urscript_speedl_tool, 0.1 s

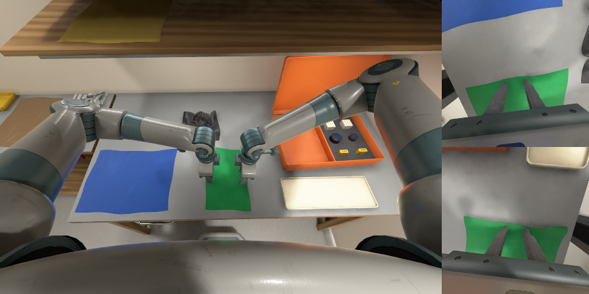R 91 722 302, -4 100 -1, -5 -1 -100, 44. L -44 722 308, 3 100 0, 5 0 100, 44. Base. Head 0 58. Camera 1536, 0 85 53, 100 0 0

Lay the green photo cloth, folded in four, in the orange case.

speedl(in_tool([0.000, 0.000, 0.000, 0.00, 0.00, 0.00]), a=5) # right
rq_move(181) # right
speedl(in_tool([0.000, 0.000, 0.000, 0.00, 0.00, 0.00]), a=5) # left
rq_move(182) # left
set_base([0.000, 0.000, 0.00])
set_head([0.00, 0.00])
